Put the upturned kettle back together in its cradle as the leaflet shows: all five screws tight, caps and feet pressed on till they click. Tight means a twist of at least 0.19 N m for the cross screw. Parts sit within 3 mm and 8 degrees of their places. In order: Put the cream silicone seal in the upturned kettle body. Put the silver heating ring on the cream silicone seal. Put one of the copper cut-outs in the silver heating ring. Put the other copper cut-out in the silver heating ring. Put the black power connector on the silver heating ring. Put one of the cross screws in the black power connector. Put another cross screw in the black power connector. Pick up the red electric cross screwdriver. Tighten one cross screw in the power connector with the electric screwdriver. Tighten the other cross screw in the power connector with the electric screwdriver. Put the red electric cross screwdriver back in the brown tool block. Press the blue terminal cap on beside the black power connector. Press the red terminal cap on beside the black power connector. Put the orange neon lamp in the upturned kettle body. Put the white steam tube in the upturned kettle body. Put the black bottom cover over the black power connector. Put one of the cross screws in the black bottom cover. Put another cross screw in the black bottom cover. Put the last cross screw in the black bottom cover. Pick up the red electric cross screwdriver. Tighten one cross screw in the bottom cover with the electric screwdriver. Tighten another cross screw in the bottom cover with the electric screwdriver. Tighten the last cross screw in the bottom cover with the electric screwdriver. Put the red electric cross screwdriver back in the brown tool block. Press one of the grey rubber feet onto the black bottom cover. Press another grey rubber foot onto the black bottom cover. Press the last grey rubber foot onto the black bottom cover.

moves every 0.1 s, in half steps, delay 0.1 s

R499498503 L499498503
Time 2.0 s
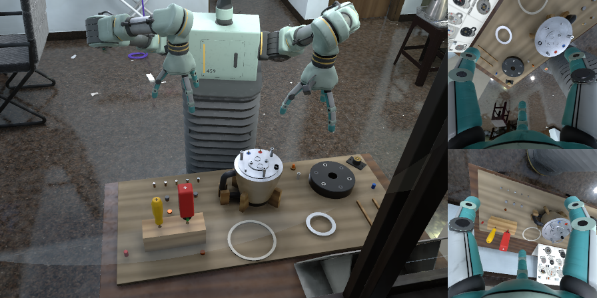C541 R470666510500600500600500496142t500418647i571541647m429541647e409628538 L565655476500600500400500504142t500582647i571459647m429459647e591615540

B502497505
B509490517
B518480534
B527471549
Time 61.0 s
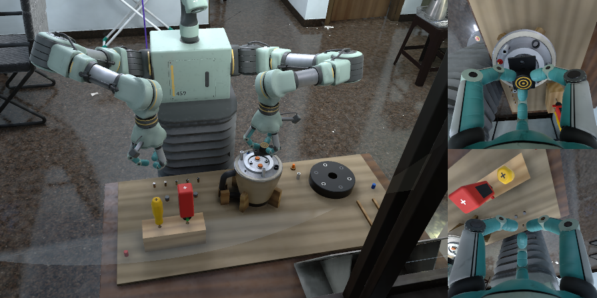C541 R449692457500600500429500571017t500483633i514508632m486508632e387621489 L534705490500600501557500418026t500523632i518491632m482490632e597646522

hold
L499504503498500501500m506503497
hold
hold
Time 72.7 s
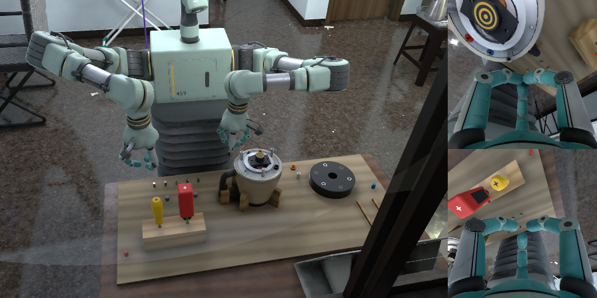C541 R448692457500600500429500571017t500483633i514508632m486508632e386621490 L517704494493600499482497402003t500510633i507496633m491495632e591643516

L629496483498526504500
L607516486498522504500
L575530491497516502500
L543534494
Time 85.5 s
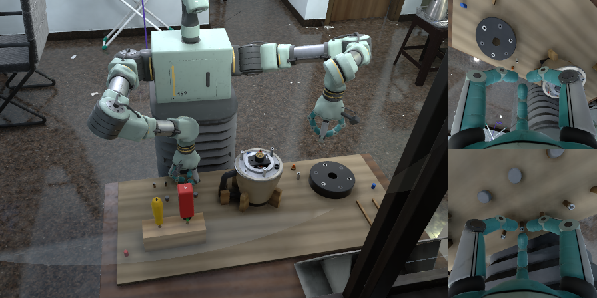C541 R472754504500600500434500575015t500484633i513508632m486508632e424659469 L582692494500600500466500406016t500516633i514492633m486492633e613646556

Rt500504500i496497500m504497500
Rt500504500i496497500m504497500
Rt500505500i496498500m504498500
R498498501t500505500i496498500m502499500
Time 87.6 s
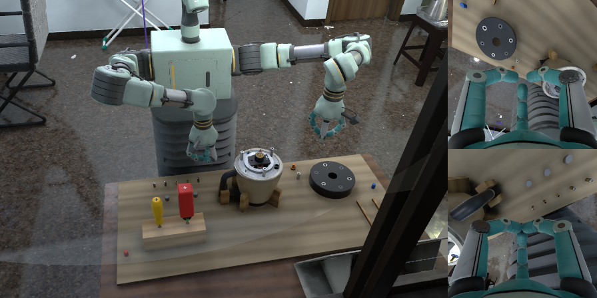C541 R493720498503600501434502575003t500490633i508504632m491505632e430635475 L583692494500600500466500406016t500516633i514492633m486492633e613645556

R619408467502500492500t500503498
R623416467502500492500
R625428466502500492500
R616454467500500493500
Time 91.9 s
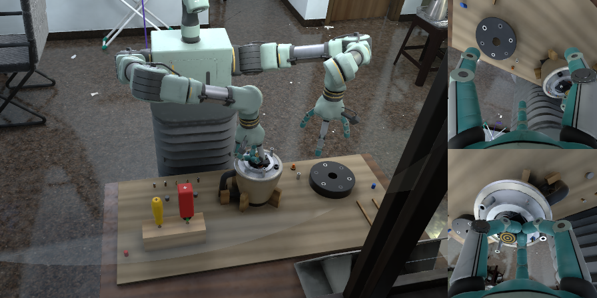C541 R527713489511599502434506575003t500489632i507504632m491504632e453637480 L582692494500600500466500406142t500580647i570460647m430460647e613645556

Rt500499500i501500500m499500500 Lm510506500
R498496501t500498500i502501500m498501500 L496498500t500491499i492505499m509505499
R498480501t500496500i503502500m497502500 L485498495500506500500t500494499i497502499m503502499
R494460502t500495500i504503500m496503500 L469498489500516500500i497502500m504502500
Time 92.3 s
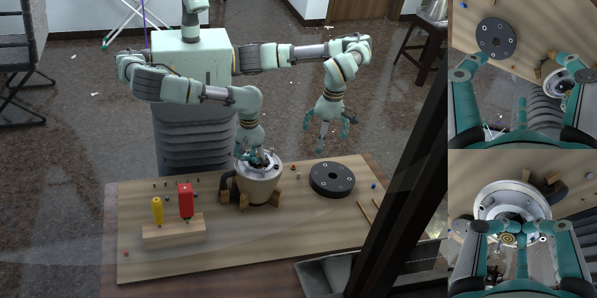C541 R527712489510599502434505575008t500486632i509505631m489506632e453637480 L582692493500600500465500406117t500565646i559466647m442467646e613645556

R468444501i505503500 L447498479500528500500t500503500
R436440500499500503500i504503501 L427498471500538500500t500501501i492504501m508505501e474474443
R400446499 L414498465500546500500i500499500m501500500
R376456498m499501501 L406498460499552498500t500496500i496502500m504503500
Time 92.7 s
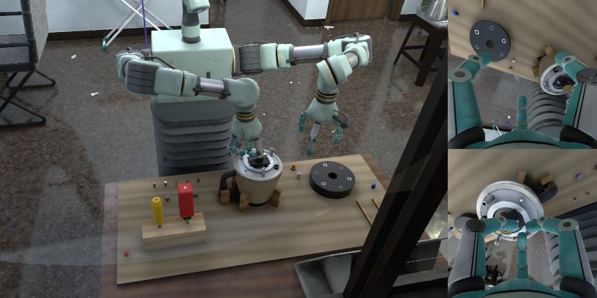C541 R520705489510600502434505575015t500484632i513508632m486507632e445631480 L573692489500600500450500413111t500567647i554468647m447469647e610642548

R362466499500500504500 L403498459500554500500i501500499m498499499
R358470500 L401498459500554500500i497502500m502501500
R358474500500500507500 L402498460498554501500i502499500m497498500
R357476498 L403498459498554501500
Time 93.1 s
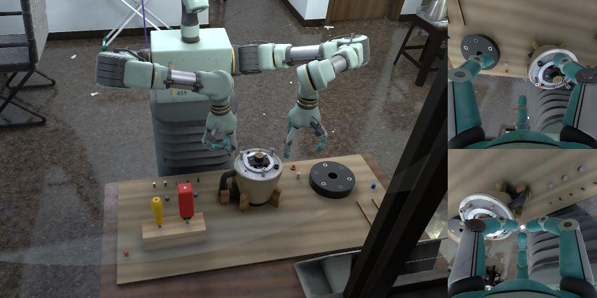C541 R499700488508600501434504575016t500484632i514508632m486508633e426626479 L559692482501600500427501431108t500563647i554469647m447469647e603638536

R357476498499500506500 L403500459498554501500t500501500
R355478499499500506500 L402500458500554500500
R355478499499500506500 L401500459500552500500
R355480499500500507500e370488542 L401500459500552500500
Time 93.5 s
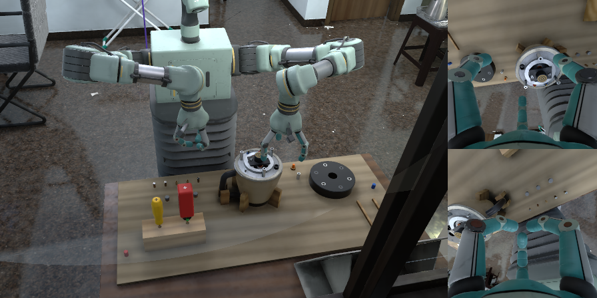C541 R474697486505600500434503575016t500484632i514508632m486508633e405624481 L542692474501600500409501458112t500564647i556468647m445468647e594636524

R355480499 L402500460498552501500
R358480500500500507500 L403500459498554501500
R358480500 L403500459498554501500
R364480498499500506500 L403500459500554500500
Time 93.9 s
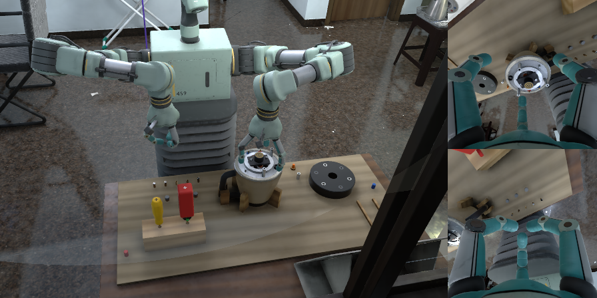C541 R454694485503600500434502575016t500484632i514508632m486508633e384623489 L529693468500600500402500482112t500564647i556468647m445468647e583634513

R377484500 L403500459500554500500
R394486501500500504500 L403500459500554500500
R418488502500500504500 L403502459498554501500
R442490501 L405502458498554501500
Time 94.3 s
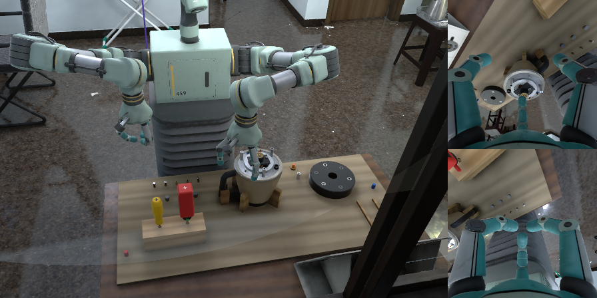C541 R436692485501600500434501575016t500484632i514508632m486508633e367626499 L514693461501600500401501511112t500564647i556468647m445468647e570633504

R468494501 L406504460499552503500
L406504460500552500500
L406504460500554500500
L406504460498554501500
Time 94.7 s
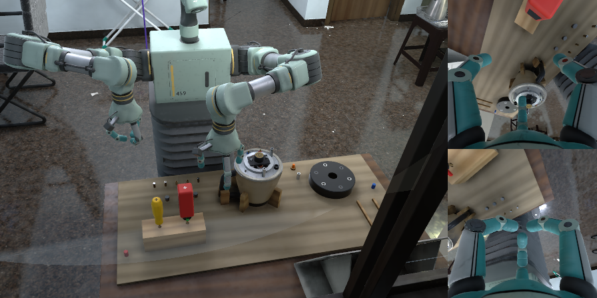C541 R432692484500600500434500575016t500484632i514508632m486508633e364627501 L499694454501600500408500539112t500564647i556468647m445468647e555633497

L406504460498554501500
L409506461498552501500
L416508465498548501500
L429510469498542501500
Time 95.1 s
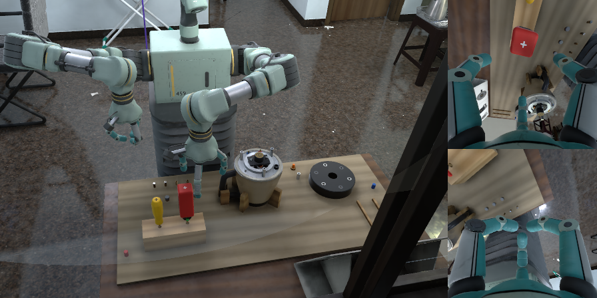C541 R432692484500600500434500575016t500484632i514508632m486508633e364627501 L485695447500600500423500563112t500564647i556468647m445468647e539635493

L445510476498532501500
L462510484498522501500
L479506492500514500500
hold
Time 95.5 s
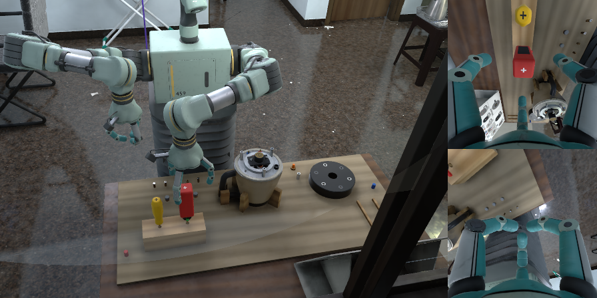C541 R432692484500600500434500575016t500484632i514508632m486508633e364626501 L477697443500600500433500574112t500564647i556468647m445468647e530637491

L498500501
hold
hold
hold
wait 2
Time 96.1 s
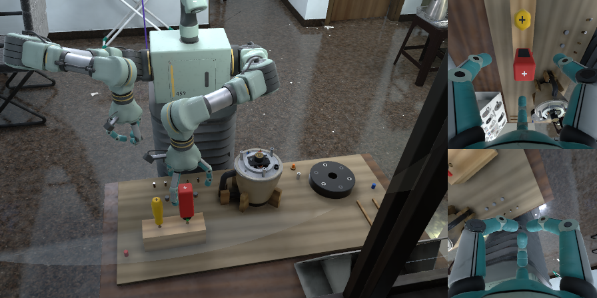C541 R432692484500600500434500575016t500484632i514508632m486508633e364626501 L477697443500600500434500575112t500564647i556468647m445468647e529637491

hold
R504496502 L505496504
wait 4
L502498503
hold
hold
L502518506t500490500i494504500m507504500
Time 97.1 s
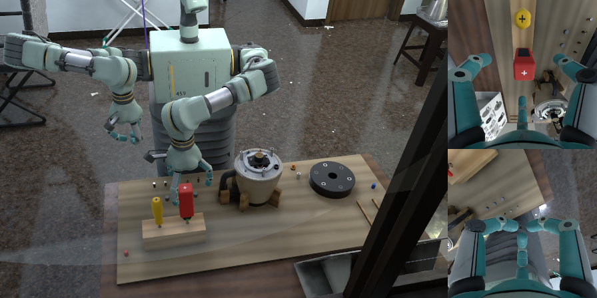C541 R432691484500600500434500575016t500484632i514508632m486508633e364626501 L477697443500600500434500575112t500564647i556468647m445468647e529637491

L503540508498502501500t500487500i491505500m510506500
L503574508i491505500m510506500
L503598505t500495500i490505500m510506500
L502608503t500497500i490506500m510506500
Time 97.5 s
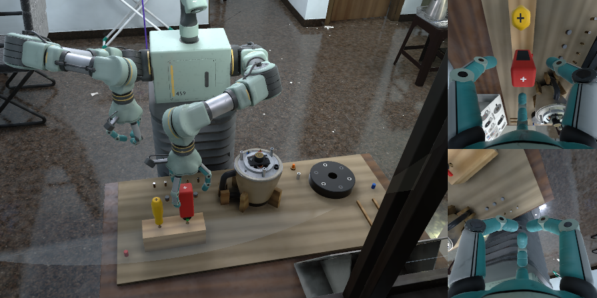C541 R432691484500600500434500575016t500484632i514508632m486508633e364626501 L477706444500600500435500576087t500552647i545474647m456475647e531642490

R502498503 L502604503t500497500i490506500m510506500
L500584504t500494500i490506500m511506500
L500560504t500489500i489506500m511506500
L500534504t500488500i489506500m511506500
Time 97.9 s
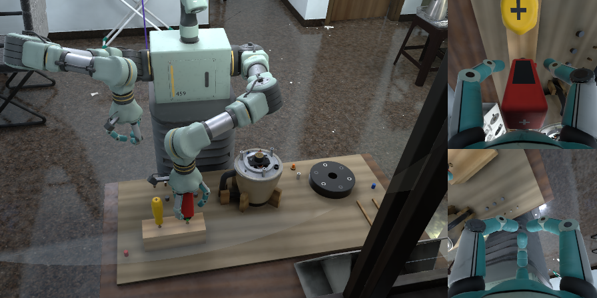C541 R432692484500600500434500575016t500484632i514508632m486508633e364626501 L477721444500600500435500576063t500544647i533481647m468482647e532651487

R502496503 L502516503t500488500i489507500m511506500
Lt500487500i490506500m505503500
Lt500487500i499501500m505503500
Lt500494498i490506496m510506496
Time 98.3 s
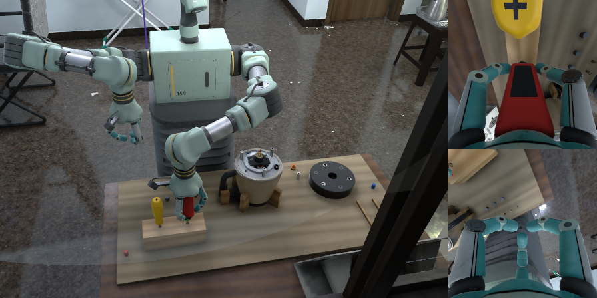C541 R432691484500600500434500575016t500484632i514508632m486508633e364626501 L477723444500600499435500576044t500531648i526484648m476486648e532652487

Lt500483492i473517485m526516485
Lt500471484i460525471m538523471
Lm537520473
Lt500467482i460524469m539521469
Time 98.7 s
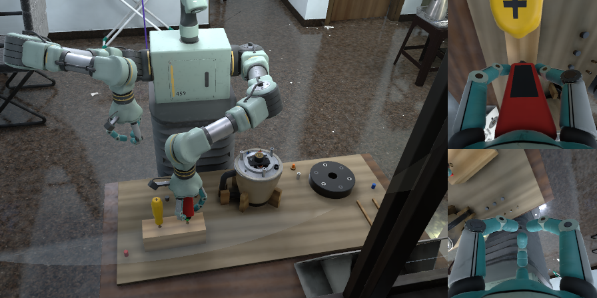C541 R432691484500600500434500575016t500484632i514508632m486508633e364626501 L477723444500600500435500576039t500530646i523485646m479489646e532653487

Lt500468483m539520470
hold
Li461525469
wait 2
L502476503
L502454503
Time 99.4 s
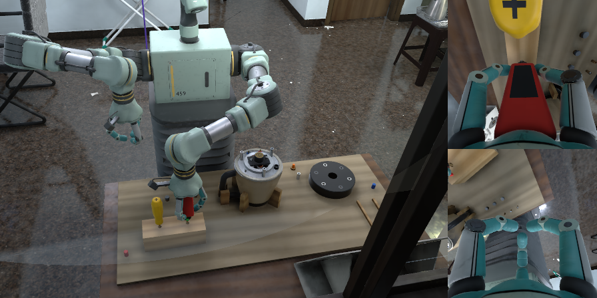C541 R432691484500600500434500575016t500484632i514508632m486508633e364626501 L477723444500600500435500576039t500530646i523485646m479488646e532653487

L502416503
L503386505i461526470m539520470
L509366511
L520362520
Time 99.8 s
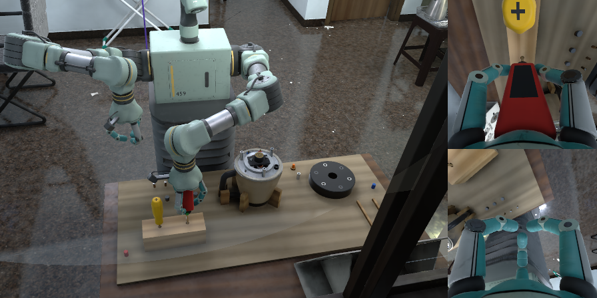C541 R432691484500600500434500575016t500484632i514508632m486508633e364626501 L477712444500600500435500576039t500530646i524485646m479488646e532643489

L548380543
L576402563501500502500
L596424581
L607434591m539519470
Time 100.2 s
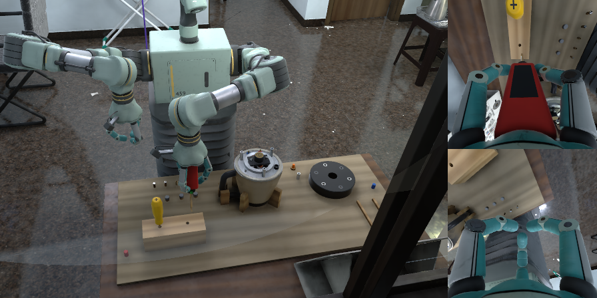C541 R432691484500600500434500575016t500484632i514508632m486508633e364626501 L486693452499600499435500576039t500530646i524485646m479488646e543632495

L609442594503500501500e625466551
L610444596
L609448597503500501500
L610450596i461527469
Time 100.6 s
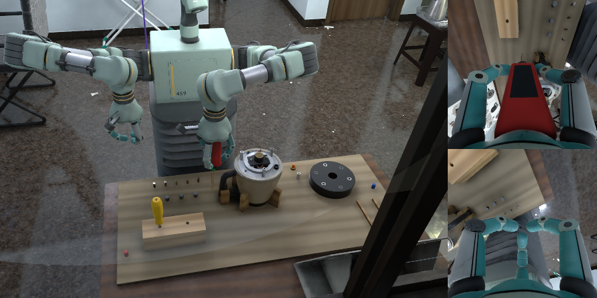C541 R432691484500600500434500575016t500484632i514508632m486508633e364626501 L500685464499600500435499576039t500530646i524485646m479488646e563626504

L610452596
L609456594503500501500
L599464586
L588472575
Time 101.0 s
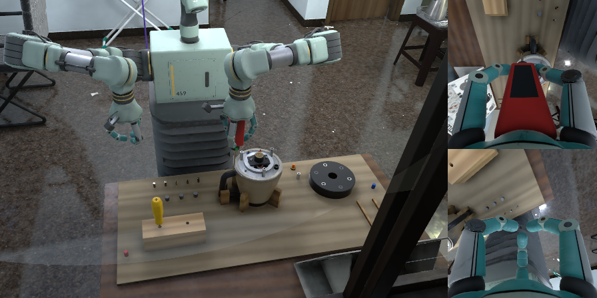C541 R432691485500600500434500575016t500484632i514508632m486508633e364626501 L519678481498600500435499576039t500530646i524485646m479488646e580623517

L567484557
L547494541
L526500526
Li461527470m539518471
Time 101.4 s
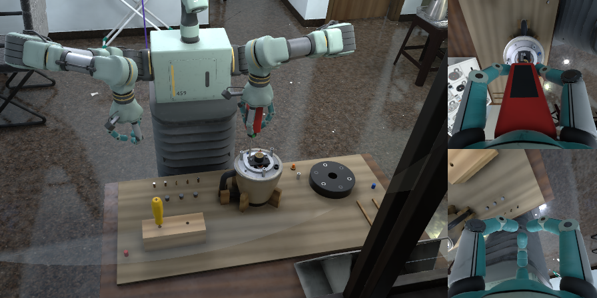C541 R433691485500600500434500575016t500484632i514508632m486508633e364626501 L527676488498600501435498576039t500530646i524485646m479488646e588624525

hold
hold
hold
hold
hold
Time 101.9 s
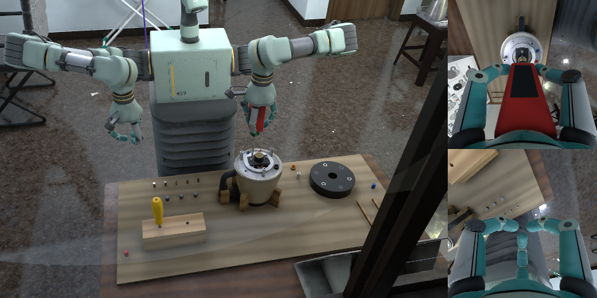C541 R432691484500600500434500575016t500484632i514508632m486508633e364626501 L528677489499600501435498576039t500530646i524486646m480488646e588624526

hold
hold
hold
L498496501
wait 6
L499504503
L498516504
L498522504
L498520504
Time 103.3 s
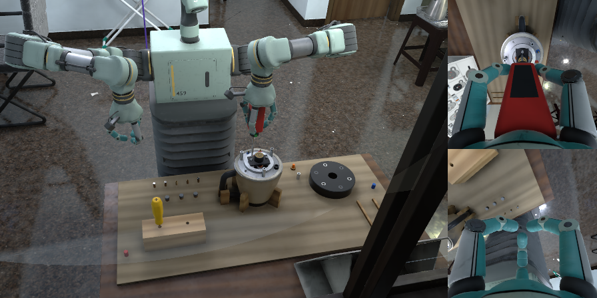C541 R432691484500600500434500575016t500484632i514508632m486508633e364626501 L528679489499600501435498576039t500530646i524486646m480488646e588625525

L499514503
L499508503
L499506503
hold
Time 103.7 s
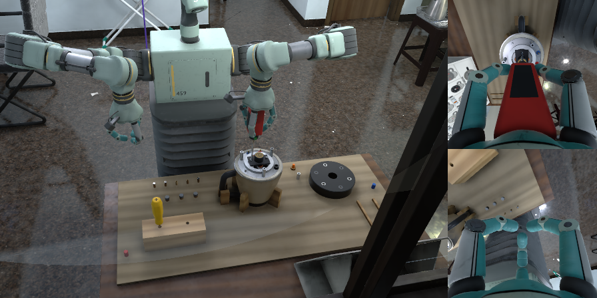C541 R432691485500600500434500575016t500484632i514508632m486508633e364626501 L528681489499600501435498576039t500530646i524486646m480488646e589626524

hold
hold
hold
hold
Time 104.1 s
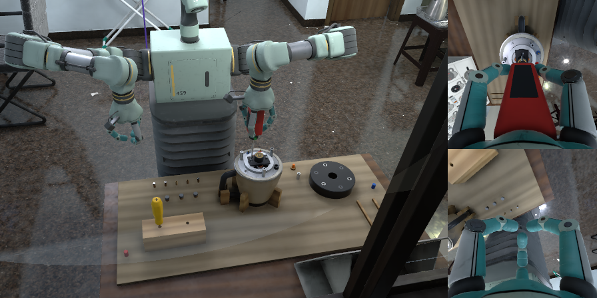C541 R432691485500600500434500575016t500484632i514508632m486508633e364626501 L528681489499600501435498576039t500530646i524486646m480488646e589626524

hold
hold
hold
hold
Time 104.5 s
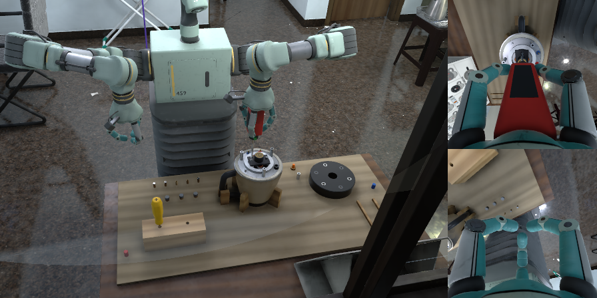C541 R432691485500600500434500575016t500484632i514508632m486508633e364626501 L528681489499600501435498576039t500530646i524486646m480488646e589626524

Lt500468483i461528469m539517472
hold
hold
L501506502
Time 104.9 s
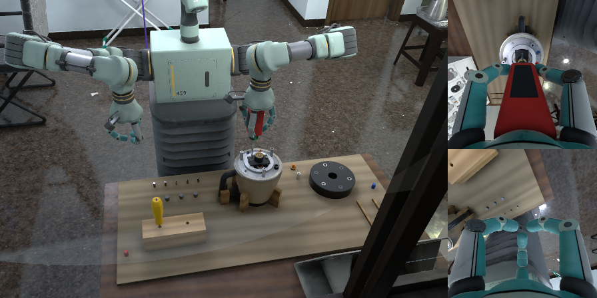C541 R432691485500600500434500575016t500484632i514508632m486508633e364626501 L528681489499600501435498576039t500530646i524486646m480488646e589626524

hold
L501504502
hold
hold
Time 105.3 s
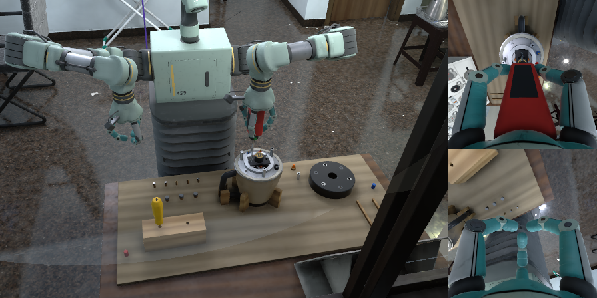C541 R432691485500600500434500575016t500484632i514508632m486508633e364626501 L528681489499600501435498576039t500530646i524486646m480488646e589626524

hold
L499506503
hold
hold
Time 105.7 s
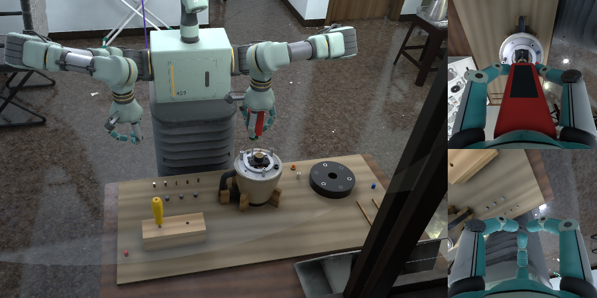C541 R432691485500600500434500575016t500484632i514508632m486508633e364626501 L528681489499600501435498576039t500530646i524486646m480488646e589626524

L501504502i462527470
hold
hold
Li461528469
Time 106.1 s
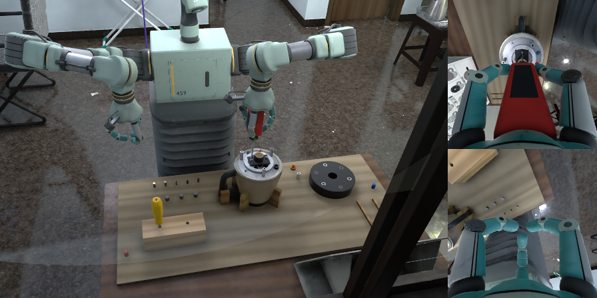C541 R432691485500600500434500575016t500484632i514508632m486508633e364626501 L528681489499600501435498576039t500530646i524486646m480488646e589626524

L501506502
hold
hold
L499504503
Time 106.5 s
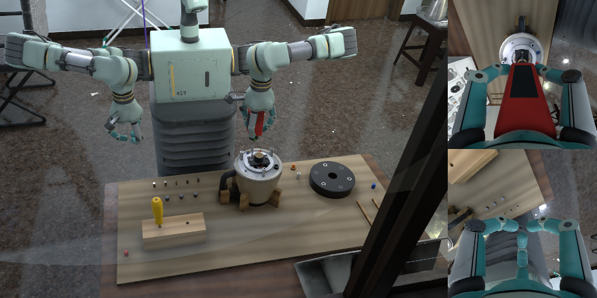C541 R432691485500600500434500575016t500484632i514508632m486508633e364626501 L528681489499600501435498576039t500530646i524486646m480488646e589626524

hold
hold
L499506503
hold
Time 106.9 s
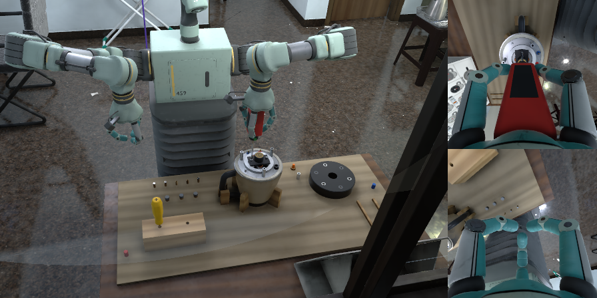C541 R432691484500600500434500575016t500484632i514508632m486508633e364626501 L528681489499600501435498576039t500530646i524486646m480488646e589626524

hold
L501504502i462527470m538517473
hold
hold
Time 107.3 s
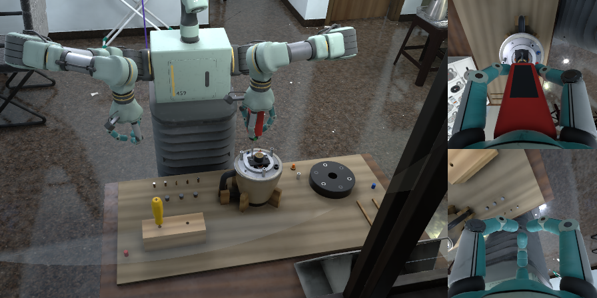C541 R432691485500600500434500575016t500484632i514508632m486508633e364626501 L528681489499600501435498576039t500530646i524486646m480488646e589626524

L501506502i461528469
hold
hold
hold
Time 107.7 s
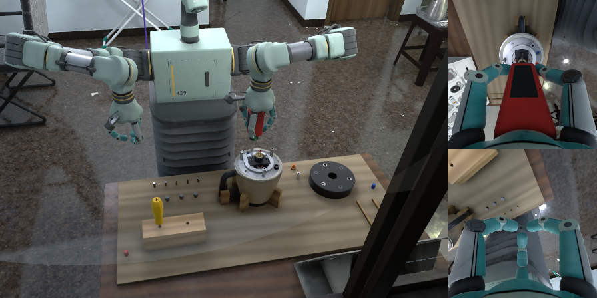C541 R432691485500600500434500575016t500484632i514508632m486508633e364626501 L528681489499600501435498576039t500530646i524486646m480488646e589626524

hold
hold
hold
hold
